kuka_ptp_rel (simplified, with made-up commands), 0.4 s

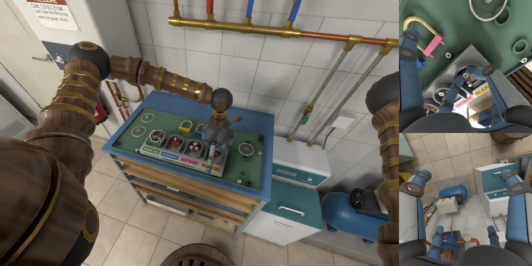R joints 1 96 83 95 -96 -96 -130, 516 -706 259, 0 0 -100, 84 54 0, 195, tips 0 -110 179, 109 0 179, 0 109 179, -109 0 179. L joints 37 96 -107 117 -92 72 -10, 583 100 68, 0 0 -100, 1 -100 0, 11, tips 0 15 179, 129 0 170, 0 -16 178, -130 0 170. Torso joints 347. Base. Camera 112 23 710, 63 21 -75, 32 -95 0

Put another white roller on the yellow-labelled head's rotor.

L: GRIP(16.8)
L: SET_thumb({thumb_x 0.0, thumb_y 5.2, thumb_z 0.8})
L: SET_middle({middle_x -0.8, middle_y -4.2, middle_z 0.7})
